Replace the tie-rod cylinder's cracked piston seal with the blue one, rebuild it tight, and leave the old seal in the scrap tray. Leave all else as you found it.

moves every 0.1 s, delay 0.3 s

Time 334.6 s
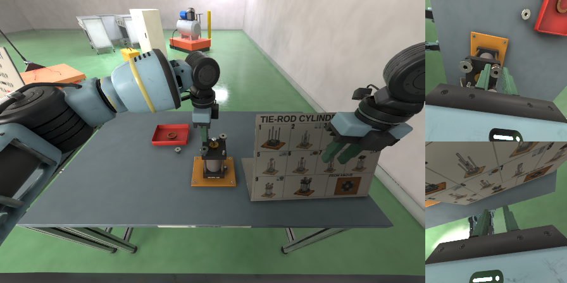C545 R577574301500600500599500490030e633537252 L492584335500600500518500598025e426538297 E500545

L503500499500558500500
L502500499499558500500
L502500499499559500500e501501500
L502500499499558500500
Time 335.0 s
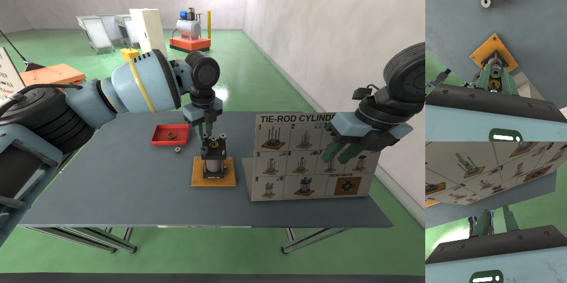C545 R577574301500600500599500490030e633537252 L492584335500600500586500551025e426539297 E500545

L501500499500542500500
L501500499500519500500
hold
hold
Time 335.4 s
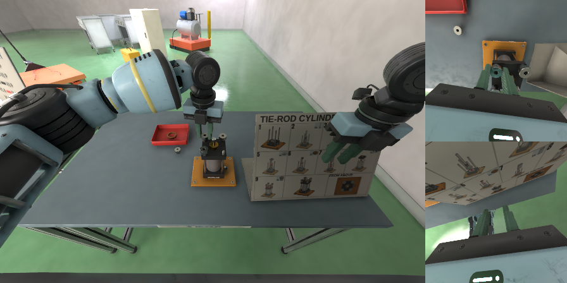C545 R577574301500600500599500490030e633537252 L492584335500600500595500469025e426539297 E500545

L501500499500500500510
hold
hold
hold
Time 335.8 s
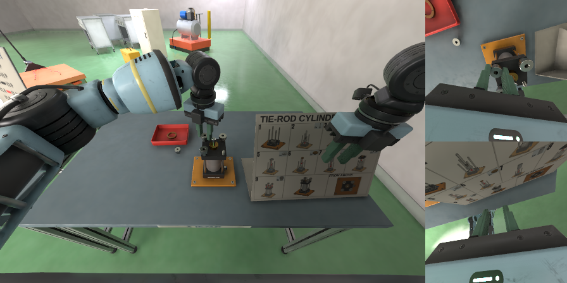C545 R577574301500600500599500490030e633537252 L492584335500600500589500454025e426539297 E500545

L500500500500493500500
L500500500500472500500e500497500
L500500500500452500500
L499500500500444500500
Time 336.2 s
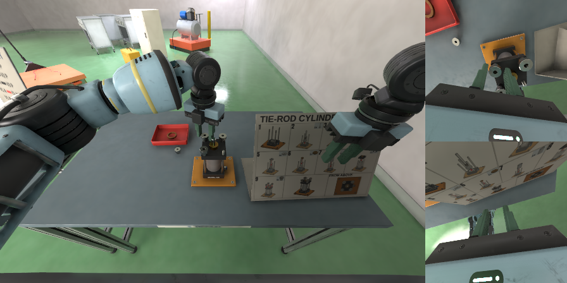C545 R577574301500600500599500490030e633537252 L493584335500600500589500454035e426539297 E500545

L499500500500443500500e500499500
L500500500500443500500
L500500500500443500500e500497500
L500501500500443500500
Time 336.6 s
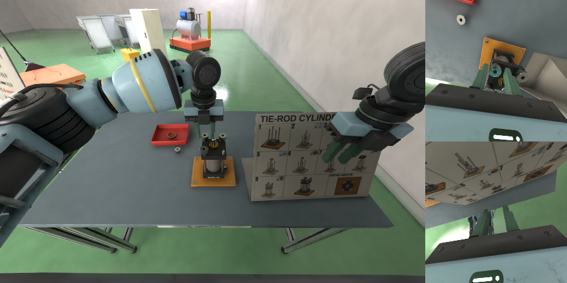C545 R577574301500600500599500490030e633537252 L493584335500600500599500512035e426539297 E500545

L500500500500443500500
L500499500500443500500e501497500
L500500500500443500500
L500500500500443500500
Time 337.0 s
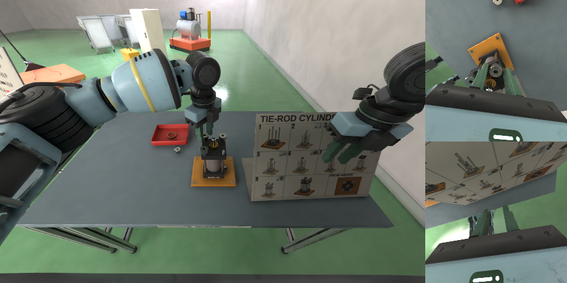C545 R577574300500600500599500490030e633537252 L492584335500600500556500583035e426538297 E500545

L500501500500443500500e500499500
L500500500500443500500
L500499500500443500500
L500500500500442500500e500498500
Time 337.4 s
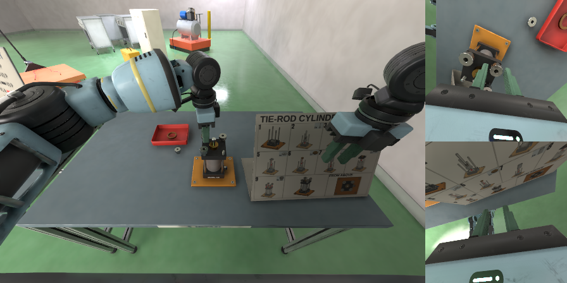C545 R577574301500600500599500490030e633537252 L493584335500600500475500597035e426538297 E500545

L500500501500442500500
L500500500500443500500e500497500
L500500500500443500500
L500500500500443500500e499496499
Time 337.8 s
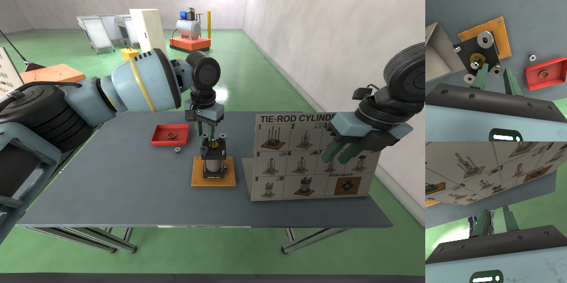C545 R577574301500600500599500490030e633537252 L493584335500600500416500554035e426537297 E500545

L500500500500443500500
L500500500500443500500
L500501500500443500500e500498500
L500500500501448500483
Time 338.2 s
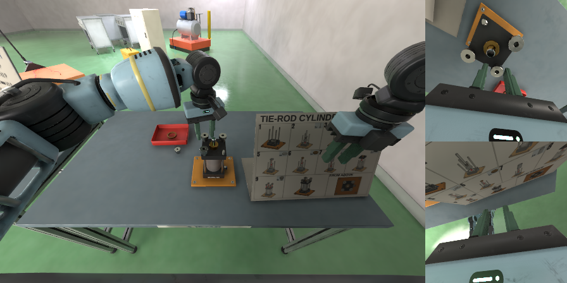C545 R577574301500600500599500490030e633537252 L493584335500600500408500461035e426536297 E500545

L500499500501469500500
L500499500500490500500
hold
L500499501500505500500
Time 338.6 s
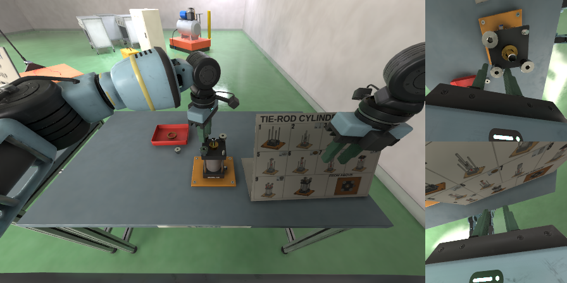C545 R577574301500600500599500490030e633537252 L493584335500600500466500406032e425535297 E500545

L500499501500526500493
L500499501500547500504e500501500
L500499501500557500500
L500499501500558500500
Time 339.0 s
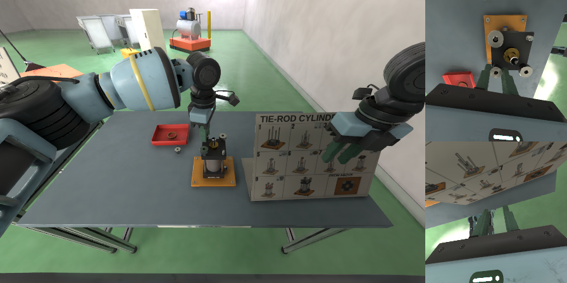C545 R577574301500600500599500490030e633537252 L493584335500600500473500404024e425535297 E500545

L500499502500558500500e500500500
L501500502500558500500
L501500502500559500500
L501500502500559500500e501501500
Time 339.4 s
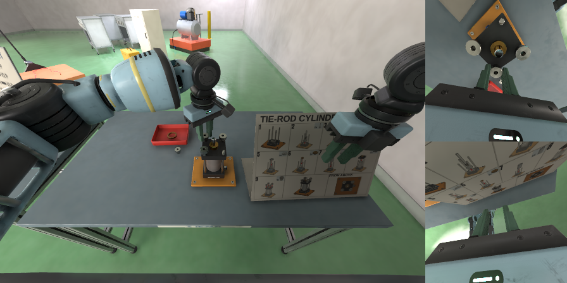C545 R577574301500600500599500490030e633537252 L492584335500600500414500449024e425537297 E500545

L501500502500558500500
L502500502500558500500
L502499502500559500500e501501500
L502500502500559499500
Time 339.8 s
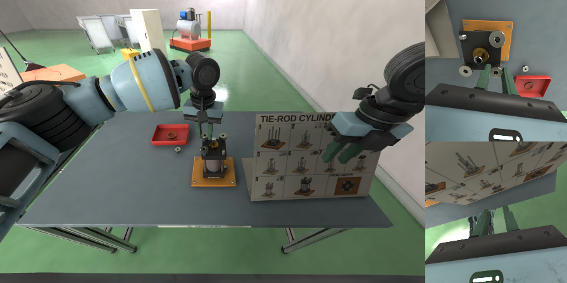C545 R577574301500600500599500490030e633537252 L492584335500600500405500532024e425537297 E500545

L502500501500558499500
L502500501500558499500e500500500
L503500501500559499500
L503500501500559499500
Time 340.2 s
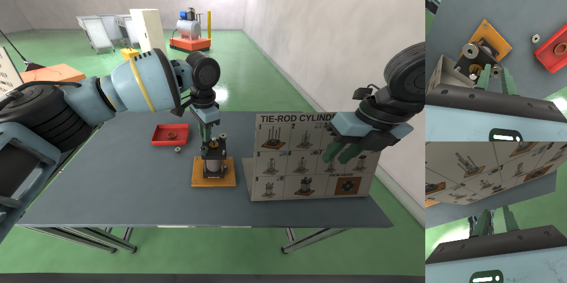C545 R577574300500600500599500490030e633537252 L492584335499600499462500592025e426538297 E500545

L503500501500558499500e501500500
L502500500500558499500
L502500500500559499500
L502500500500559499500
